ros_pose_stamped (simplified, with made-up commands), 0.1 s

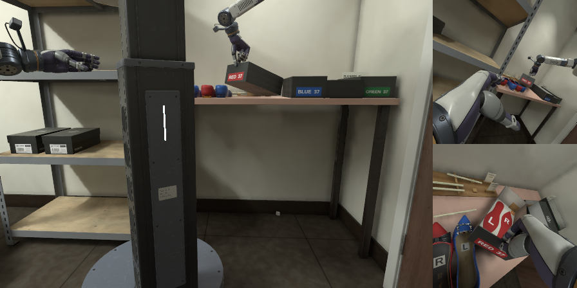R 349 -546 981, -7 12 -99, 17 -98 -13, 0, tips 15 39 124, 17 50 125, 6 44 71, -10 40 63, -21 39 56. L 237 123 944, -29 -93 -24, -87 36 -34, 96, tips 15 12 123, 21 -106 124, 4 -106 125, -13 -107 122, -28 -104 102. Base. Camera -729 169 854, 86 -47 -21, -48 -88 0
right_pose: {position: {x: 0.3490, y: -0.5459, z: 0.9806}, orientation: {x: -0.993, y: -0.089, z: 0.031, w: 0.065}}
right_gripper: {position: 0.0000}
right_thumb: {thumb_x: 0.0150, thumb_y: 0.0389, thumb_z: 0.1240}
right_index: {index_x: 0.0170, index_y: 0.0496, index_z: 0.1250}
right_middle: {middle_x: 0.0060, middle_y: 0.0436, middle_z: 0.0711}
right_ring: {ring_x: -0.0098, ring_y: 0.0399, ring_z: 0.0628}
right_little: {little_x: -0.0210, little_y: 0.0392, little_z: 0.0564}
left_pose: {position: {x: 0.2373, y: 0.1227, z: 0.9438}, orientation: {x: 0.346, y: -0.707, z: 0.446, w: 0.426}}
left_gripper: {position: 0.0960}
left_thumb: {thumb_x: 0.0151, thumb_y: 0.0120, thumb_z: 0.1231}
left_index: {index_x: 0.0211, index_y: -0.1057, index_z: 0.1242}
left_middle: {middle_x: 0.0040, middle_y: -0.1062, middle_z: 0.1253}
left_ring: {ring_x: -0.0125, ring_y: -0.1069, ring_z: 0.1215}
left_little: {little_x: -0.0281, little_y: -0.1044, little_z: 0.1022}
base: {forward: 0.0000, left: 0.0000, turn_left: 0.000}

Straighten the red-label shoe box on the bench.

right_pose: {position: {x: 0.3388, y: -0.5308, z: 1.0017}, orientation: {x: -0.990, y: -0.096, z: 0.014, w: 0.100}}
right_thumb: {thumb_x: 0.0190, thumb_y: 0.0709, thumb_z: 0.1089}
right_index: {index_x: 0.0231, index_y: 0.0199, index_z: 0.1079}
right_middle: {middle_x: 0.0060, middle_y: 0.0436, middle_z: 0.0688}
right_ring: {ring_x: -0.0098, ring_y: 0.0399, ring_z: 0.0604}
right_little: {little_x: -0.0200, little_y: 0.0402, little_z: 0.0548}
left_pose: {position: {x: 0.2374, y: 0.1227, z: 0.9436}, orientation: {x: 0.346, y: -0.707, z: 0.446, w: 0.426}}
base: {forward: -0.0002, left: 0.0001, turn_left: 0.000}
